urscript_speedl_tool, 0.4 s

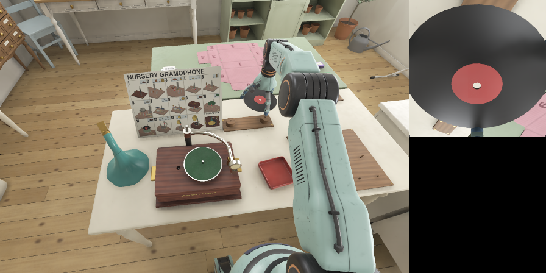R 261 634 673, 1 100 1, -19 0 98, 142, tips 0 -83 145, 73 41 145, -72 40 146. Base. Head -8 54. Camera 759, 0 81 59, 100 0 0

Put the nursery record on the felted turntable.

speedl(in_tool([0.194, -0.016, -0.189, 0.01, -0.01, -0.20]), a=5)
rq_move(11)
set_thumb([0.000, 0.000, 0.000])
set_index([0.000, 0.000, 0.000])
set_middle([0.000, 0.000, 0.000])
set_base([0.000, 0.000, 0.000])
set_head([0.00, 0.00])
